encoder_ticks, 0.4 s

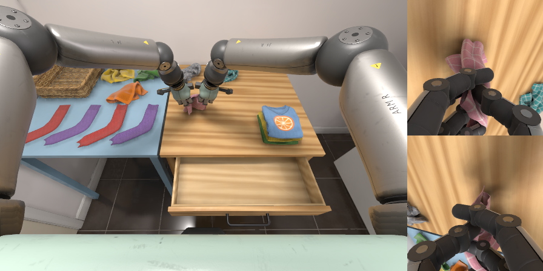R joints 98 10 -115 71 -50 -4 -23, 719 -4 913, 43 16 -89, -90 8 -42, 0, tips 0 -3 140, 23 -15 139, 0 12 149, -23 -11 141. L joints 104 16 -127 79 -41 1 -21, 717 77 909, 42 -15 -90, 91 7 41, 0, tips 0 5 143, 23 10 140, 0 -13 148, -23 5 144. Torso joints 729. Base. Head 0 54. Camera 129 0 1445, 58 0 -82, 0 -100 0
3164,2156,739,2860,1480,2002,1786,0,0,-3,140,23,-15,139,0,12,149,-23,-11,141,3237,2231,605,2945,1578,2056,1812,0,0,5,143,23,10,140,0,-13,148,-23,5,144,729,0,0,2048,2049,2667

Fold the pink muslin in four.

3167,2184,732,2949,1477,1969,1835,0,0,13,130,23,-15,139,0,-13,138,-23,-14,139,3216,2276,648,3028,1544,1988,1818,0,0,-19,127,23,10,140,0,9,139,-23,15,138,729,0,0,2048,2050,2667
